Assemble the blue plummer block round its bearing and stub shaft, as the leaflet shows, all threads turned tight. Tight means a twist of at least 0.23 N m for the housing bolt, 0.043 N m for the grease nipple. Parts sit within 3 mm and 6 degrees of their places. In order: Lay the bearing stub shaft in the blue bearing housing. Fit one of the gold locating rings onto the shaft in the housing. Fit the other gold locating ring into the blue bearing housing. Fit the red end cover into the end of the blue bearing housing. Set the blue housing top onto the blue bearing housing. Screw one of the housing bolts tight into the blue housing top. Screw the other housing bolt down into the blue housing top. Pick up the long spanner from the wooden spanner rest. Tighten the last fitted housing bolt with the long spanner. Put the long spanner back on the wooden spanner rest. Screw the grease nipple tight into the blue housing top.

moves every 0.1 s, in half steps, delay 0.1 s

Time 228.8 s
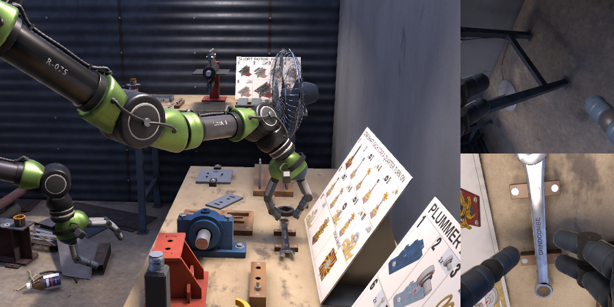C515 R531618542501600500400501505028t500477645i512522647m488522647e450548485 L414653561564571532439571464080t500550645i512452646m488452646e314566525

R499534498e500550500 L499534498e496546499
R497520497e500534498 Le496530499
Re500518500 L498510500
hold
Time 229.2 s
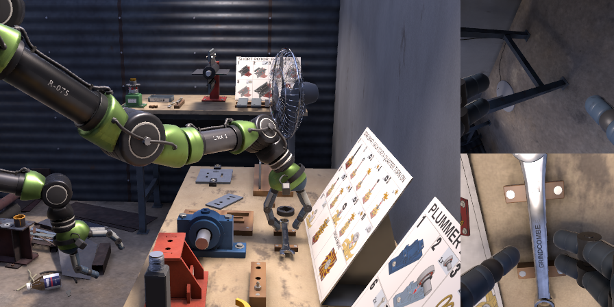C515 R531624542501600500400501505028t500477645i512522647m488522647e450557485 L414659561564571531439571464080t500550645i512452646m488452646e313573525

hold
hold
L500500498
hold
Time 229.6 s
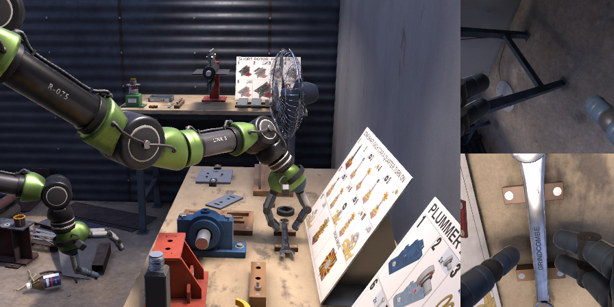C515 R531625542501600500400501505028t500477645i512522647m488522647e450558485 L414659561564571531439571464080t500550645i512452646m488452646e313574525

hold
R499510498500500502500
R497524495
R497534495
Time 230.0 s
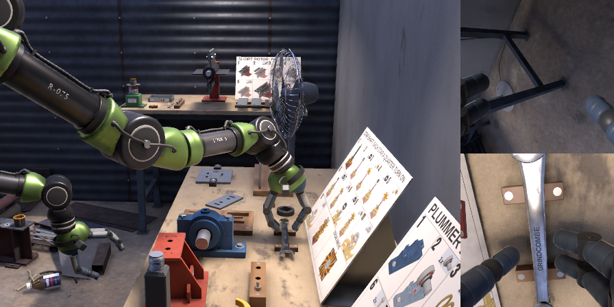C515 R531626542500600500400500505028t500477645i512522647m488522647e450557485 L414659561564571531439571464080t500550645i512452646m488452646e313574525

R497536495
R499528496
hold
hold
